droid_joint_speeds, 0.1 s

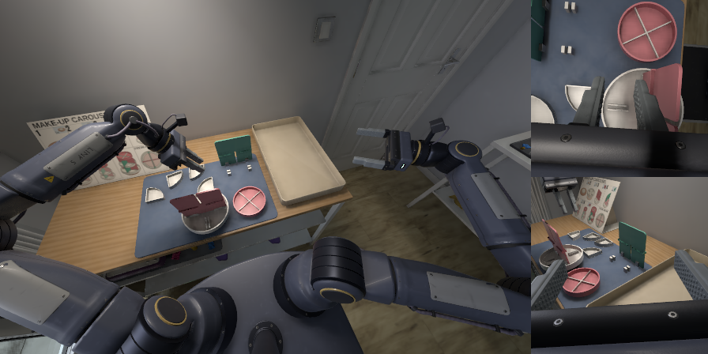R joints -55 -60 -67 101 4 71 98, 324 -405 324, 62 78 -14, 79 -61 6, 110. L joints 34 45 76 90 142 -74 -45, 470 70 242, -1 -49 -87, -100 1 1, 30. Torso joints 485. Base. Camera 42 -23 689, 56 -18 -81, -30 -95 0

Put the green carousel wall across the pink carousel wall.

[0.00, 0.00, 0.00, 0.00, 0.00, 0.00, 0.00, 0.00, -0.70, 0.44, -0.37, -0.81, -0.25, -0.16, -0.07, 0.73, 0.000, 0.000, 0.000, 0.00]
